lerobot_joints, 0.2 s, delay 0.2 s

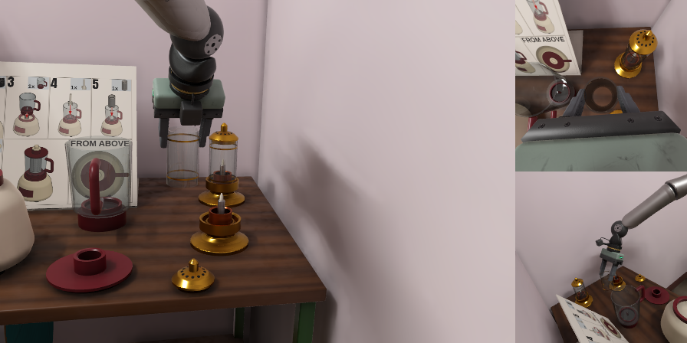R joints -25 55 30 70 4 39 122, 520 548 910, -4 54 -84, 100 7 0, 57. Torso joints 493. Camera 456 -291 1106, 23 93 -29, 97 -22 5
{"j1.pos": -25.0, "j2.pos": 54.8, "j3.pos": 29.8, "j4.pos": 69.7, "j5.pos": 4.2, "j6.pos": 39.4, "j7.pos": 121.9, "grip.pos": 52, "t1.pos": 493.3}

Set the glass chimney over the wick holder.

{"j1.pos": -21.1, "j2.pos": 46.7, "j3.pos": 26.3, "j4.pos": 78.7, "j5.pos": 5.6, "j6.pos": 32.6, "j7.pos": 133.0, "grip.pos": 43, "t1.pos": 492.4}
